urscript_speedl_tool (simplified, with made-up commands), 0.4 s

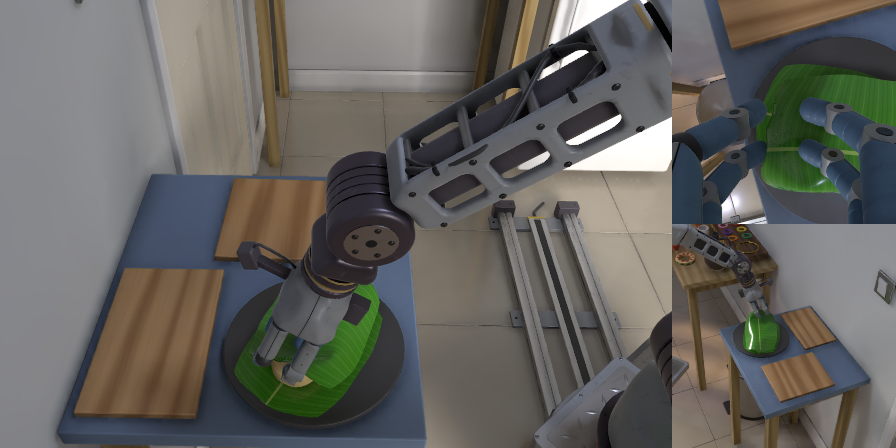R -59 602 432, -35 93 9, 26 1 97, 24, tips 18 -20 147, 18 20 146, -18 19 147, -18 -20 147. Base. Camera 697, 0 69 73, 100 0 0

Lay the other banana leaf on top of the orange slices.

speedl(in_tool([0.006, 0.000, -0.015, 0.03, 0.02, 0.01]), a=5)
rq_move(198)
set_thumb([0.000, -0.006, 0.000])
set_index([0.000, 0.007, 0.000])
set_middle([0.000, 0.008, 0.002])
set_ring([0.000, -0.009, 0.002])
set_base([0.000, 0.000, 0.000])
